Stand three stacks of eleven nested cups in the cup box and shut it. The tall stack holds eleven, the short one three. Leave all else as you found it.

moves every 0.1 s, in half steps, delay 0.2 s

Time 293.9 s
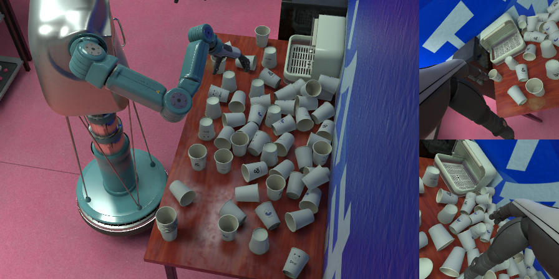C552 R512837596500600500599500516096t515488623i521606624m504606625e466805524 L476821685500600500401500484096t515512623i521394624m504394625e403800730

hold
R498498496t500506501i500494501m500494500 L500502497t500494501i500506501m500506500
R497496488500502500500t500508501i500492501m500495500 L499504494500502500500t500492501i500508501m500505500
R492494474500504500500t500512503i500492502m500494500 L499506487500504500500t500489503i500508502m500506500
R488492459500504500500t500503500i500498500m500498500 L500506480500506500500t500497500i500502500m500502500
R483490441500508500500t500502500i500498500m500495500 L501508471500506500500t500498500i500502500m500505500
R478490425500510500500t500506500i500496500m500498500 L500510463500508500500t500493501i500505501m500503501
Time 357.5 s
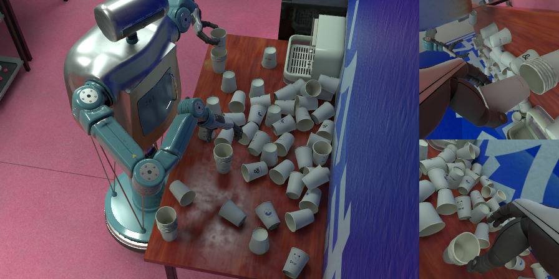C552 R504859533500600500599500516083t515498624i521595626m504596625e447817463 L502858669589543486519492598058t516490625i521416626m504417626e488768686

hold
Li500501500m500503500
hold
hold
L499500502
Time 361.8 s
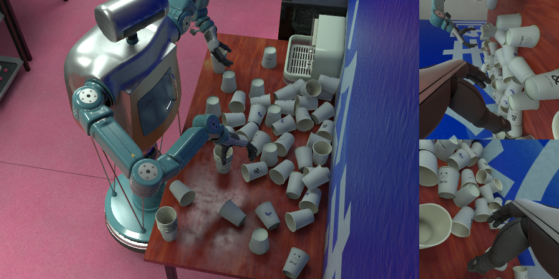C552 R517868514503598479597503525081t515499624i521595626m504595625e446814461 L513864641570570488504513599079t516501625i521407626m504406626e498763679

R535524449484492498500 L516528410484488536500
R535524449482492497500 L511530409484488533500
R536524450482492497500 L507534409484488533500
R536524450481494499500 L504534409484488533500
R536522450481494499500 L498532407484486536500
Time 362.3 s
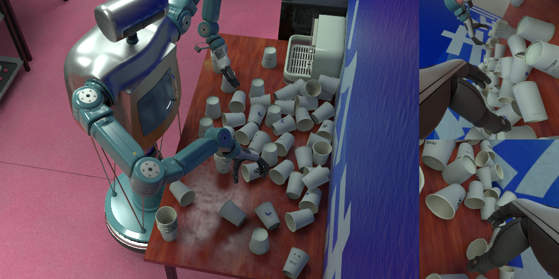C552 R527875499507593463595506532081t515499624i521595626m504595625e447813461 L517872617547587484486525596079t516501625i521407626m504406626e501771681

R533522450484492498500e516482509 L491530410485488534500
R531520453485492497500e519472508 L485528415488488531500
R526518460487494498500e519476511 L488524432490490525500
R522518469488496499500e518482513 L491520454493494517500
R516514477491496499500e512488511 L496514475496496509500
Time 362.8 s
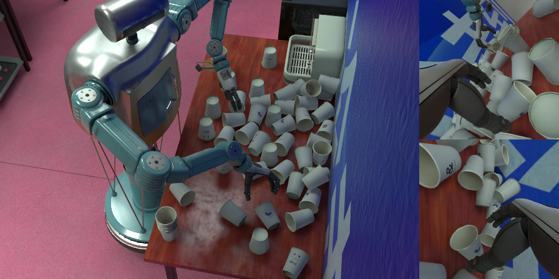C552 R536880486511586450592510537081t515499624i521595626m504595625e451810464 L514881592522595475467531589079t516501625i521406626m504406626e506795682

R509510484e505496506 L497506490
R504506491
hold
R500502500499500502500
hold
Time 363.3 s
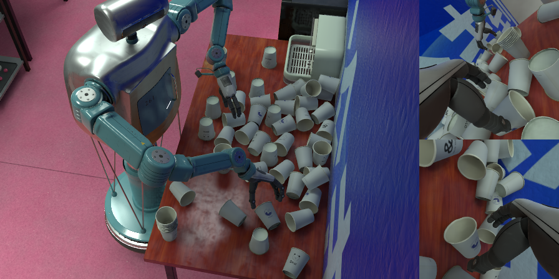C552 R539883481512583446592511538081t515499624i521595626m504595625e454808466 L513883587517595473463531588079t516501625i521406626m504406626e507803681

hold
R500520500t500505500i500496500m500495500 L500520500t500496500i500504500m500504500
R500540500 L500540500
R499550502t500505500i500496500m500495500 L500550500t499496500m500504500
R500548500t500504500i500496500m500497500 L500550500t499496500i500504500m500505500
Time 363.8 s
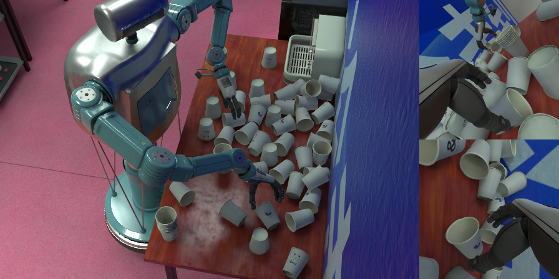C552 R539886481512583446592512538077t516501624i521593626m504593625e454809467 L513886588517595473463531588076t516499625i521408626m504408626e507805681

R500540500i500499500m500499500 L500540500t500496500
R502528501t500503500i500499500m500499500 L500528500t500498500i500501500m500500499
R500516500t500501500 L500516500i500501500m500501500
Rt500503500i500499500m500499500 Lt500499500m500501500
Rt499499500i500498500 Lt500498500
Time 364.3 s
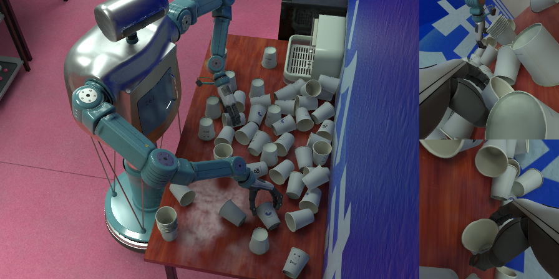C552 R539896481512583446592512538068t516506624i521590626m504589625e455816470 L513896588517595473463531588067t515494625i521413626m504412625e506814679

Lt500499500i500499500
Rt500503500m500497500 Lt500498500i500501500m500501500
Rt500505500i500496500m500495500 L500500500499498502500t500496500i500504500m500505500
R502502501501500498500m500495500 L500502500i500504500
Rt500504500i500496500m500495500 Lt500496500i500504500m500505500
R500502500t500499500i500496500 Lt500501500i500504500m500501500
Rt500503500i500499500m500499500 Lt500498500i500501500
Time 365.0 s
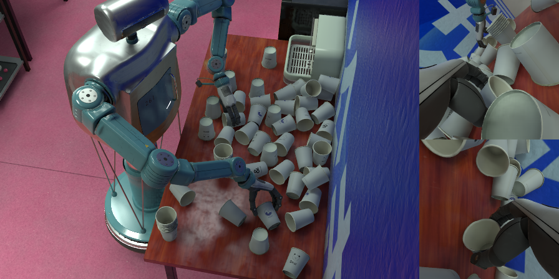C552 R539897481512583446592512538060t515510624i521586626m504585625e455816471 L513897588516595473462531587059t515491625i521416626m504417626e506814679

hold
R499496502t500505500 L500498500t500496500m500502500
R499476504 L500478503
R500452510506502499500i500499500 L501452506499500502500i500501500
R498440523519508501500 L499432514495498506500
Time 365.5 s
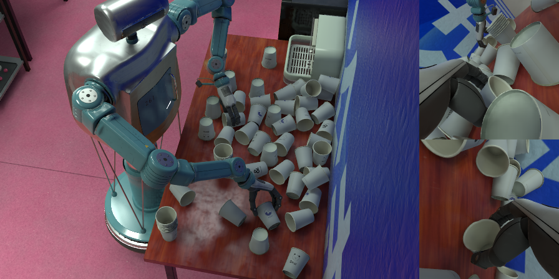C552 R539897481512583446592511538059t515510624i521585626m504584625e455816470 L513897588516595473462531587058t515490625i521417626m504417626e506814679

R495440541529512504500 L498424526493498513500m500502499
R491440550534512505500 L498420543490496520500
R489442549535512503500 L499420553488496523500e475368511
R488448543530512502500 L497434555488494526500e459390510
R490456535528512503500 L497452555488494526500e459412505
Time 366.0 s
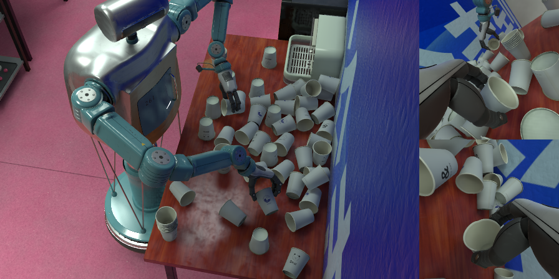C552 R538882490508592462594506533058t515511624i521585626m504584625e454808466 L513879593508595469458532585057t515489625i521417626m504418625e506793682

R488460533526510502500 L498460558490494525500e479418485
R484456536528510503500 L498460565487494528500e499412467
R481450540534512505500i500498500m500498500 L496458571485494534500
R478446544536514504500 L492460576483494537500
R474448543538514502500 L494466577482492539500
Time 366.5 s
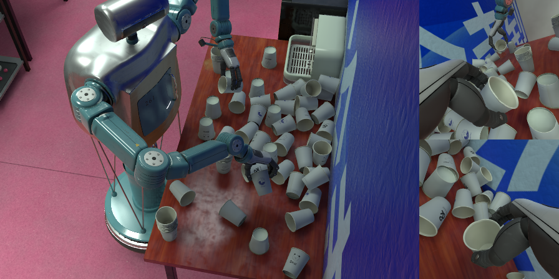C552 R534870501503599487597500524058t515511624i521585626m504584625e451804462 L512865609489591459446529579056t515489625i521418626m504418625e499766680

R472452539538514502500 L495474578482492539500
R469456539536514504500 L495480578483492537500
R466458537536514504500 L494484580484492536500
R464462536536514504500 L494488580484492536500
R461468534538514502500 L494492577483492537500
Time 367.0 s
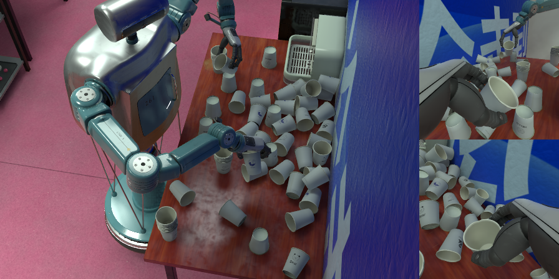C552 R527856513500598521599497511057t515511624i521584626m504583626e444803457 L509856629464575444433520571056t515489625i521418626m504418625e504757672

R459474532538514502500 L494498577481494536500
R458480531536514504500 L494502577483494534500
R456486530536512504500 L493506579484492536500
R452496529538512502500 L494512577485492534500
R448508527536514504500 L495518573485494534500
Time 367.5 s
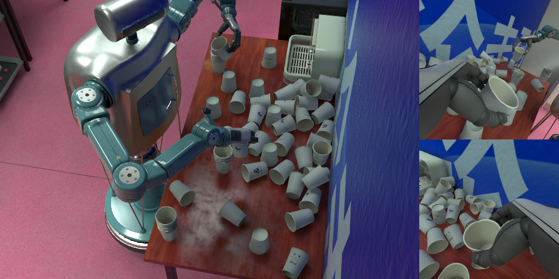C552 R516848524503585552600499496057t515511624i521584626m504583626e435807452 L506853650447550431424507564056t515489625i521418626m504418625e508769675

R455520522532512503500 L494522563486494529500
R464530516525508503500 L495526551491494523500
R479546509514504501500 L495532534494496515500
R493556503 L499536519496498509500
R500542500 L499524509
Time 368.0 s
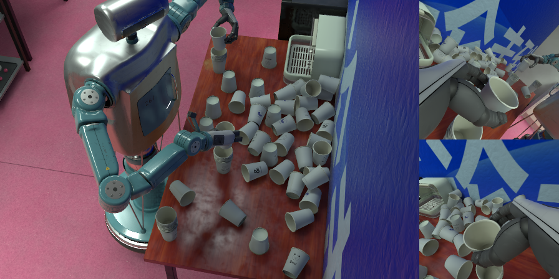C552 R505850531507566575599505486057t515511624i521584626m504583626e422818449 L504856668441525423420493559056t515489625i521418626m504418625e506789682

L500510503
R500504500499500502500 L500502500500500500500
hold
hold
hold
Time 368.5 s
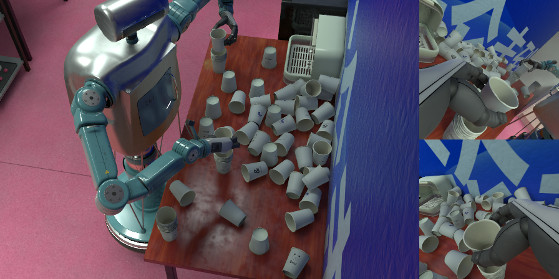C552 R504858531508564576599505486057t515511624i521584626m504583626e420823450 L504861670441520422420490559056t515489625i521418626m504418625e504796683

hold
R500512500 L500508500
R498526499 L500520500
R498538499 L500530500
R500544500 L500532500
R500542500 L500532500
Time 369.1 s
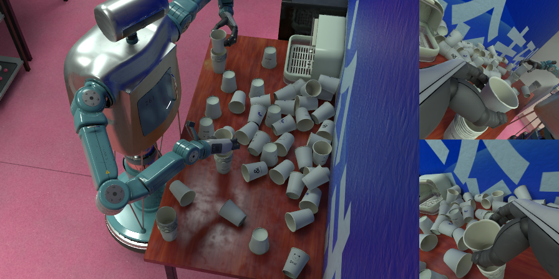C552 R504861531507565576599505486057t515511624i521584626m504583626e420824451 L504863670441520422420490559056t515489625i521418626m504418625e504798684

R500536500 L500528500
R499528502 L500520500
R500520500 L500514500
hold
hold
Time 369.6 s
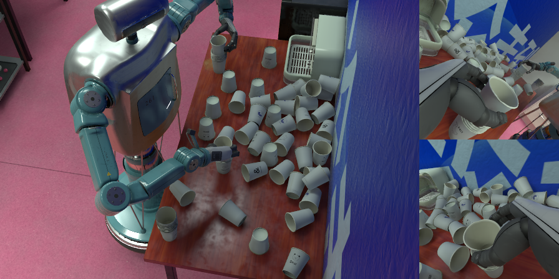C552 R503871531507565576599505486057t515511624i521584626m504583626e419829453 L504871670440520422420490559056t515489625i521418626m504418625e501806684

hold
R500500500t500501500 Lt500499500m500501500
Rt500501500i500499500m500499500 Lt499500500m500501500
Rt500499500i500501500m500501500 Lt500501500i500499500m500499500
Rt500498500i500502500m500502500 Lt500502500i500498500m500498500
Rt500497500i500503500m500503500 Lt500503500i500497500m500497500
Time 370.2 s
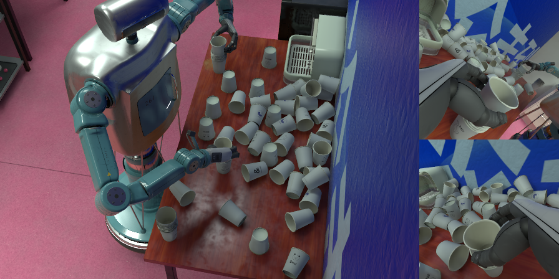C552 R503872531508565576599505486057t515511624i521584626m504583626e419829453 L504872670441520422420490559056t515489625i521418626m504418625e501807684

Rt500497500i500504500m500504500 Lt500503500i500496500m500496500
Rt500491500i500509500m500509500 Lt500509500i500491500m500491500
Rt500490500i500509500m500510500 Lt500510500i500490500m500490500
Ri500506500m500507500 Lt500508500
hold
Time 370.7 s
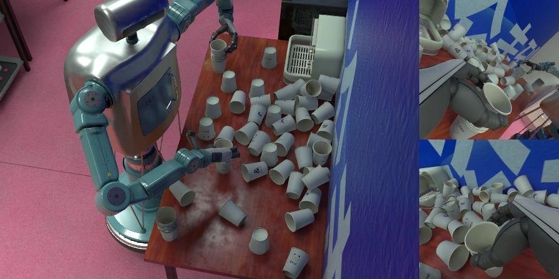C552 R503872531508565576599505486071t515505625i521591626m504590626e419829453 L504872670441520422420490559070t515495625i521410626m504411625e501807684

hold
hold
R500492500 L500494500
R500480500501500498500 L499480502
R501474498502502501500 L501476498
R500478493501508506500 L504482495500502497500
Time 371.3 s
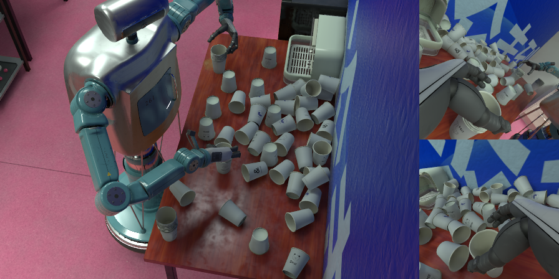C552 R504871531508565576599505486081t515499624i521595626m504595626e419829453 L504871670441520422420490559081t515502625i521405626m504405625e501806684

R502482484500516510500e495492494 L511488488499504492500
R500482476501524516500 L517488480499506487500
R501482468500530520500 L521486471499510484500
R500486466501532523500 L529484464498512479500
R502490467502532521500 L536486457497514473500
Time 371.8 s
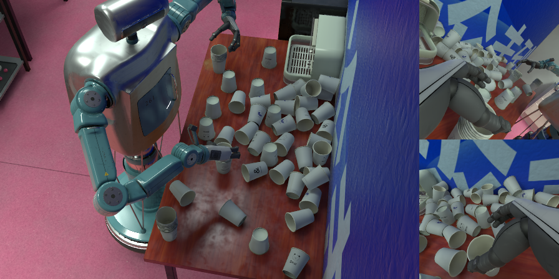C552 R504865527512565575595514472081t515499624i521595626m504595626e418827452 L507866667439524424421496562081t515502625i521405626m504405625e503800684

R502492467502532521500 L538486451497516470500
R501494468499532522500 L539486449498516469500
R501496468499532522500 L539488449498516469500
R501500468501532523500 L539492449496516468500
R502502467501532523500 L539494449496518468500
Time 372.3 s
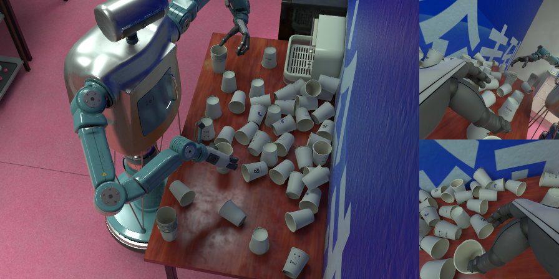C552 R504863518521568570578532446081t515499624i521595626m504595626e418826451 L516863655437539433433516572081t515502625i521405626m504405625e506792682

R502504467501532523500 L539498449498518469500
R501506468499532522500 L539500449498516469500
R501506468499532522500 L539502449498516469500
R502508467502532521500 L537504448498516469500
R502510467502534521500 L537506448496516468500
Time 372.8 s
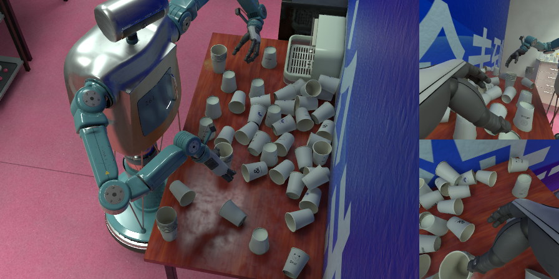C552 R505864509527572564550546426081t515499624i521595626m504595626e422825452 L527863642441555442453535581081t515502625i521405626m504405625e507790681

R502512467501534523500 L539508449496516468500
R502512470501532523500 L539512449498516469500
R503514468499532522500 L537514448498516469500
R502516467499532522500 L537516448498516469500
R502518467501532523500 L538518451497516470500
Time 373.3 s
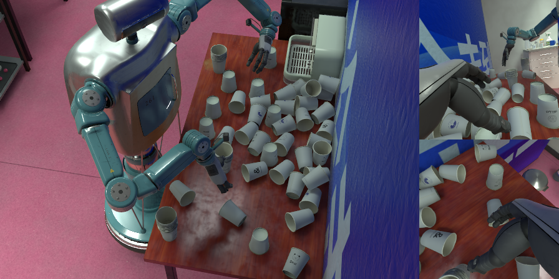C552 R506867500530577556515554417081t515499624i521595626m504595626e427824453 L537866628450570449479547586081t515502625i521405626m504405625e508797681

R503518468501532523500 L535522451497516470500
R503522468499532522500 L533526455497516470500
R503524468499532522500 L528530461498512476500
R502528467501532523500 L523534468498510482500
R502530470502532521500 L516536477499508484500
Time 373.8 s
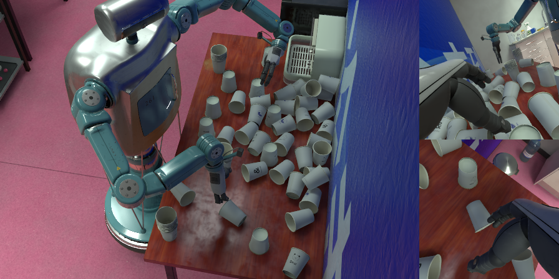C552 R506872490529584547478553418081t515499624i521595626m504595626e433824456 L548872616464581453506552585081t515502625i521405626m504405625e511811676

R502534470500532520500 L511538485500504490500
R502534474500528517500 L505534494499502494500
R502532480501518513500 L502528497
R501524488500510507500 L500520500
hold
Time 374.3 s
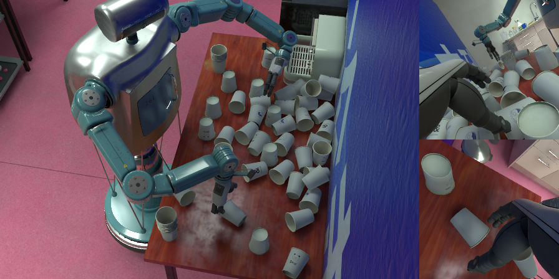C552 R507881482525588540448547429081t515499624i521595626m504595626e439825460 L551881611469583454515552584081t515502625i521405626m504405625e514821670

hold
hold
hold
R500520500t500505500i500496500m500496500 L500520500t500496500i500503500m500505500
R500540500 L500540500
R500550500m500496500 L500550497i500503500m500505500
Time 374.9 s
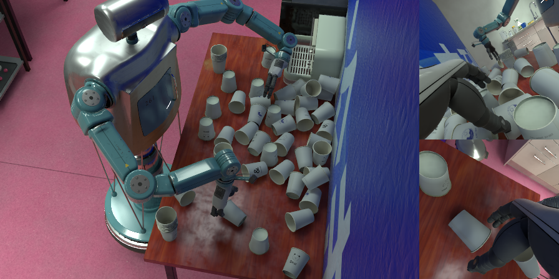C552 R507883481525589539445546431081t515499624i521595626m504595626e440826461 L551883611469584454515552584081t515502625i521405626m504405625e514823669

R500548500t500504500i500496500m500496500 L501550498t500497500i500503500m500503500
R500540500t500502500i501500500m500499500 L500542500t500497500i500503500
R501530498t500503500i500499500m500499500 L500528500i500503500
R498516499t501500500i500501500 L498514499i500501500m500501500
Rt500502500i500499500m500499500 Lt500499500m500502500
